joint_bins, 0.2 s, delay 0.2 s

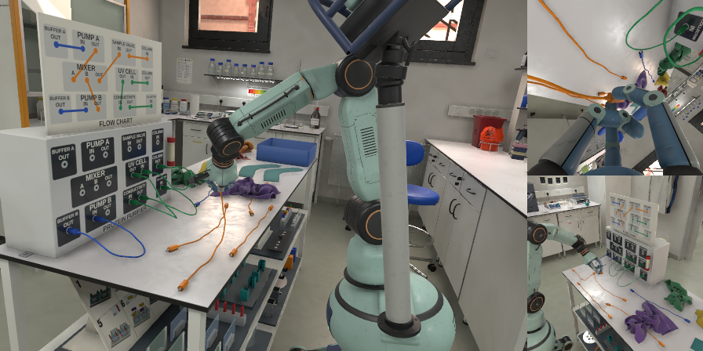R joints -24 -1 116 -53 65 115, 412 -6 137, 29 -61 -74, 34 -66 67, 19, tips 0 29 102, 11 -3 141, -12 -1 142. Torso joints 145. Base. Camera 10 928 455, 27 -93 -25, -95 -29 8

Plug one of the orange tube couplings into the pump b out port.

123 129 120 127 110 99 27 128 128 128 128 128 128 128 128 128 128 128 128 128
